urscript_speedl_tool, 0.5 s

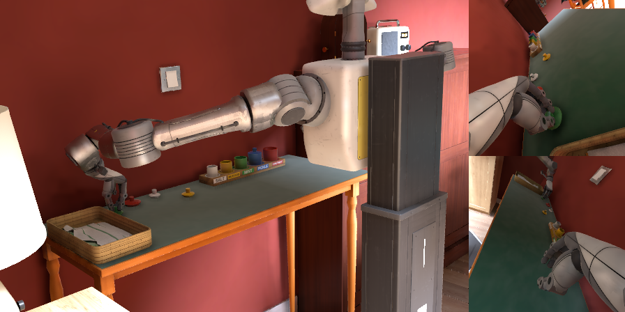R 292 449 2057, 0 100 0, -98 0 -21, 28, tips 15 28 134, 25 73 135, 7 73 135, -11 43 71. L -403 567 1677, -7 100 5, -59 0 -81, 7, tips 16 -37 134, 25 -59 135, 7 -61 136, -11 -44 66. Base. Camera 596, -1 24 97, 100 4 0

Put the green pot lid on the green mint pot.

speedl(in_tool([0.000, 0.000, 0.000, 0.00, 0.00, 0.00]), a=5) # right
rq_move(185) # right
set_thumb([0.000, 0.000, 0.000]) # right
set_index([0.000, 0.000, 0.000]) # right
set_middle([0.000, 0.000, 0.000]) # right
set_ring([0.000, 0.000, 0.000]) # right
speedl(in_tool([0.000, -0.016, -0.044, 0.00, 0.00, 0.00]), a=5) # left
rq_move(255) # left
set_thumb([-0.001, 0.002, 0.001]) # left
set_index([0.000, 0.000, 0.000]) # left
set_middle([0.000, 0.000, 0.000]) # left
set_ring([0.000, -0.003, -0.009]) # left
set_base([0.000, 0.000, 0.000])
